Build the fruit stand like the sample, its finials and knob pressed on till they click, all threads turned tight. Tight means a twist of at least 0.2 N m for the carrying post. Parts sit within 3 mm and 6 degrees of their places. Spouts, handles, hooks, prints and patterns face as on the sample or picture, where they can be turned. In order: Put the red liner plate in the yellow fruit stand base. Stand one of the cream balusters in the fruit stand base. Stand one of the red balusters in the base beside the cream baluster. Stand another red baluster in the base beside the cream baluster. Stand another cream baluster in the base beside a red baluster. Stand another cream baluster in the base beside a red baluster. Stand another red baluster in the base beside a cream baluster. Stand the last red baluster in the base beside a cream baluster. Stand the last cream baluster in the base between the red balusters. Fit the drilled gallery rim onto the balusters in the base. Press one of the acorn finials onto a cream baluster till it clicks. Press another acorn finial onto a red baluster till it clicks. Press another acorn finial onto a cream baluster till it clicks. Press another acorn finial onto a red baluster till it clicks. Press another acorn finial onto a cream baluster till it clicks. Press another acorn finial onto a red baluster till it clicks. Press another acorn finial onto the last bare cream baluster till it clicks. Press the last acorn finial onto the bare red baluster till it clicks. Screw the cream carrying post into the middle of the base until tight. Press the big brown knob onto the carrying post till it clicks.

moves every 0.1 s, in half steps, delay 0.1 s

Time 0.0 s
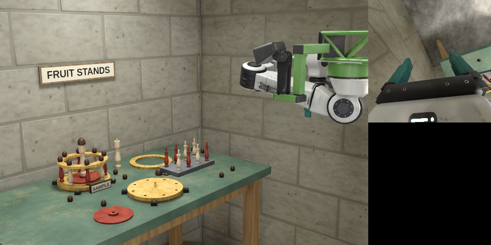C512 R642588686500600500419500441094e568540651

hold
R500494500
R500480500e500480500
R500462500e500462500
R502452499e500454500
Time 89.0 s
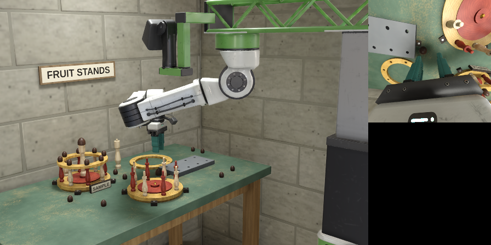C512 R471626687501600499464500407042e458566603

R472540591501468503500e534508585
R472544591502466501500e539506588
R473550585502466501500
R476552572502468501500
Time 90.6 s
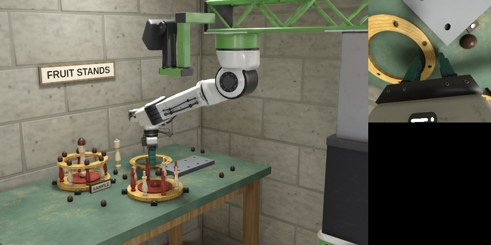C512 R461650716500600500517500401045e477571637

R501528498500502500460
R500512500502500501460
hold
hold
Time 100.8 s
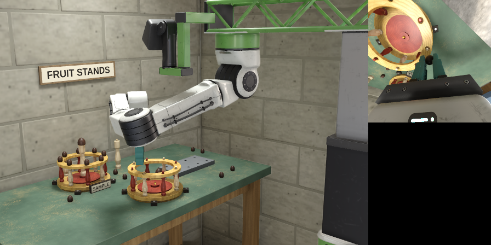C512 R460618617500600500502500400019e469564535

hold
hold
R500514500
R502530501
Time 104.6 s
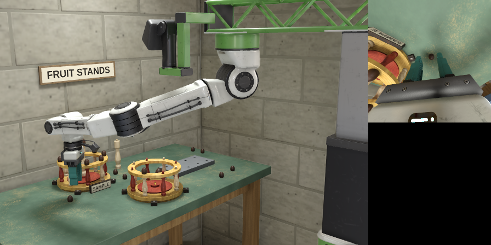C512 R395638620500600500496500400038e457565567

R481534500499502502500
R493518500
hold
hold
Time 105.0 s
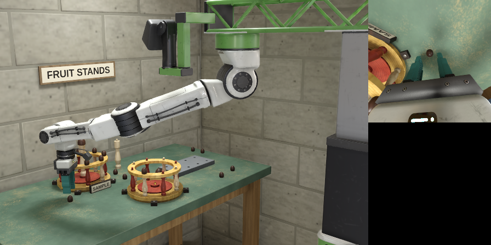C512 R390645620500600500494500400038e456567576

R501500498
hold
hold
R501516498
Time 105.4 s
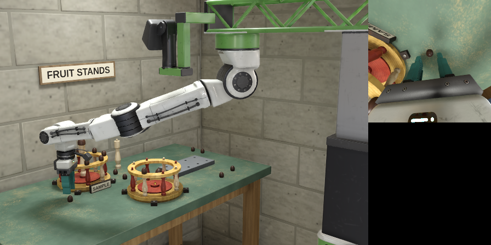C512 R389645620500600500494500400038e456567575

R501534498
R501544498
R500540500500500500462
R500526500
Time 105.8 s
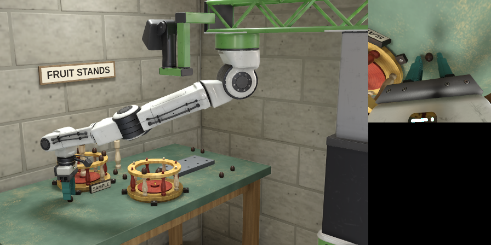C512 R390652620500600500494500400038e457570578

R500512500
R500502500
hold
hold
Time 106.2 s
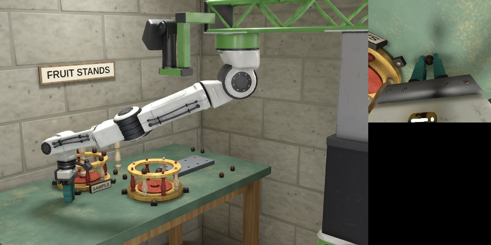C512 R390655620500600500494500400020e458571580

hold
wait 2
R504484500
R515468502
R535452505e501482437
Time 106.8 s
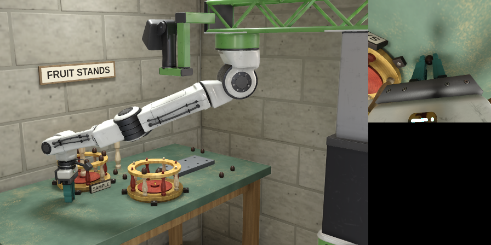C512 R390654620500600500494500400019e457571579

R557444510e504484425
R577438513501500498500e506480422
R588438514
R595440514
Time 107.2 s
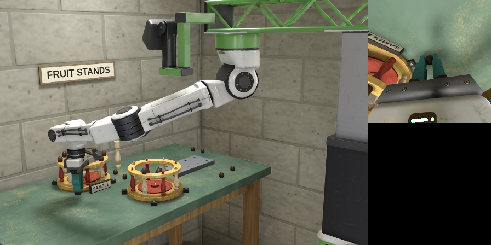C512 R400643622499600500494500400019e458567564

R595440517
R595442517
R595444517
R595446517e504484474
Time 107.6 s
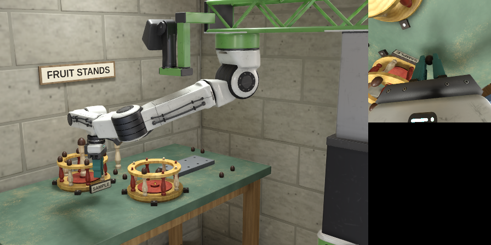C512 R420630625499600500494500400019e461565553

R595448517e502482482
R592456515e501486487
R583468514
R561486512
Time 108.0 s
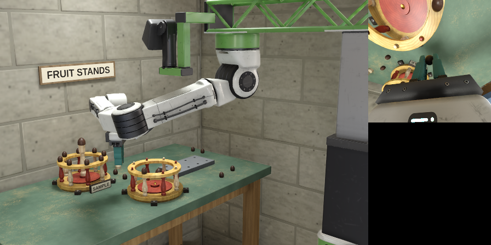C512 R440620628499600500494500400019e461562548

R540500508
R518504504
R506502501
hold
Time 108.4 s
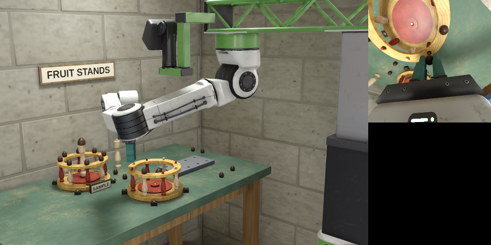C512 R449619630500600500494500400019e462563548

hold
R500514500
R499530502
R499534502
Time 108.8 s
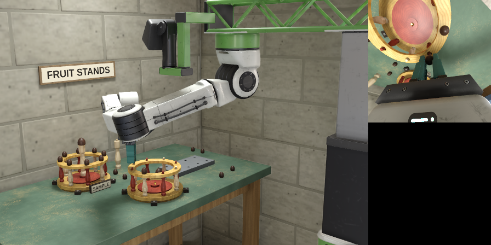C512 R449621630500600500494500400019e462563548

R500530500
R501528498
R500526500
R500524500
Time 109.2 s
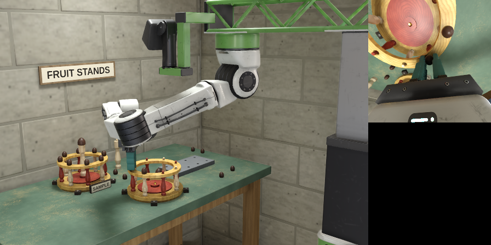C512 R449627630500600500494500400019e463567549

R501528498
R501530498
hold
hold
R501516498500500500511e500500500
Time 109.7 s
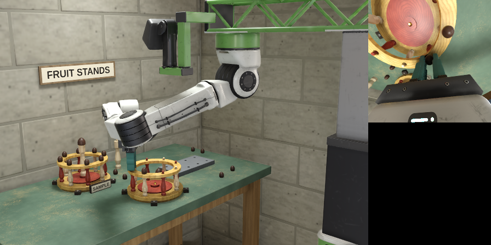C512 R449627630500600501494501400019e463568549

R501504498500500500516
R500500500
hold
hold
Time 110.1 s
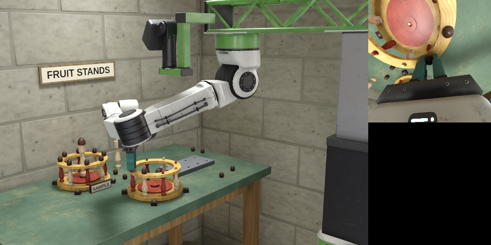C512 R449627630500600501494501400021e463567548

hold
hold
R501496498
R501484498
R499468502
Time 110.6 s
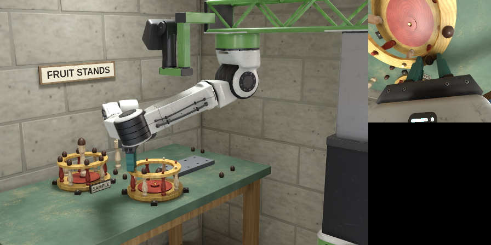C512 R449627630500600501494501400035e463567548

R498452511500498500500
R495444523500494500500
R486456545498492499500
R479476567498494499503e471480569
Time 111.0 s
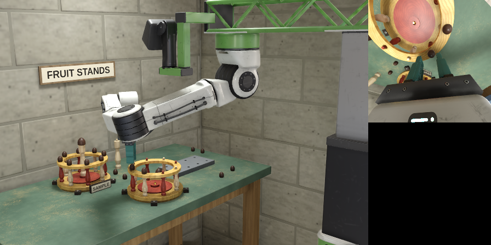C512 R449618632500600501496501400035e461563550

R476500584500494500500e473490585
R472516591501492503500e479500591
R470530594499492502500e486508595
R472538594500494500500e493512595
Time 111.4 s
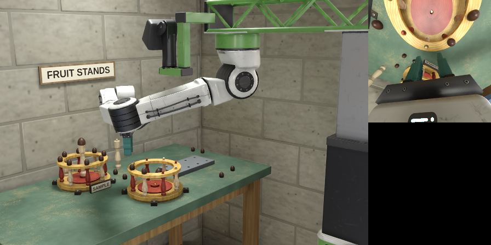C512 R443617649500600500502500400038e456561567

R472546591502494501500e500514592
R474552587502492501500e505516590
R475560581502492501500
R478568573502494501500
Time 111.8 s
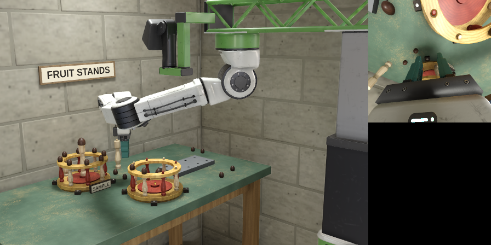C512 R438626668500600500507500400038e455563587

R482572555501494503500
R487570536501492503500
R493556519502492501500
R497538508502494501500
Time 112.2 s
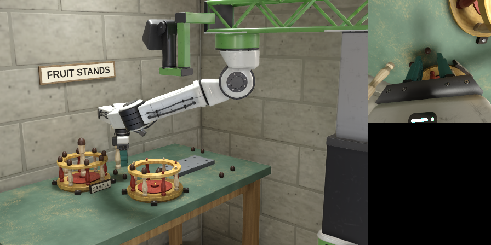C512 R434640680500600500512500401038e459569602

R499520502
R500506500500498500500
R500500500
hold
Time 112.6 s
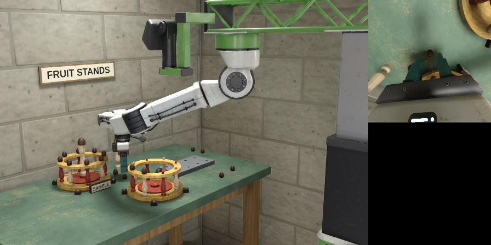C512 R433646681500600500515500401038e460572604

R500502500
R499516497
R500530496e503508502
R502540497
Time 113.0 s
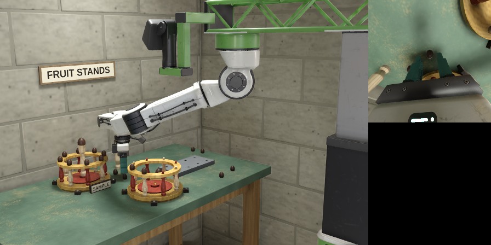C512 R433648681500600500515500401038e461572605

R501540498500500500462
R500528500
R498512499
hold
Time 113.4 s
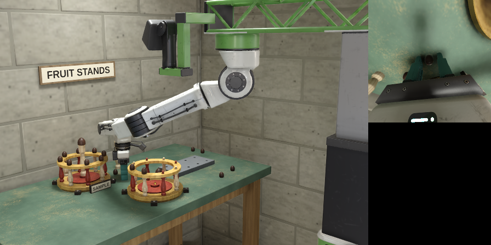C512 R433655681500600500515500401038e462575606

hold
hold
hold
hold
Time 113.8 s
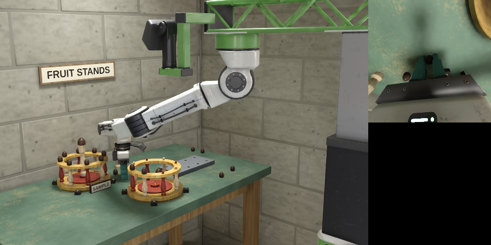C512 R433655681500600500515500401019e462575606

hold
R501484498
R501466498
R504444493
R508428484
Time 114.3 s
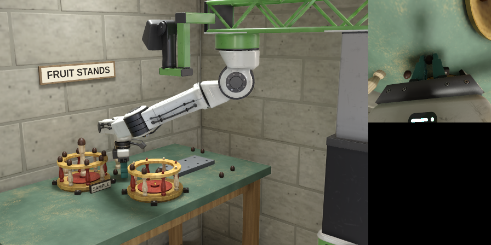C512 R433652680500600500515500401019e462574605

R515416469e476464447
R521414454e475462438
R528420440
R532430430
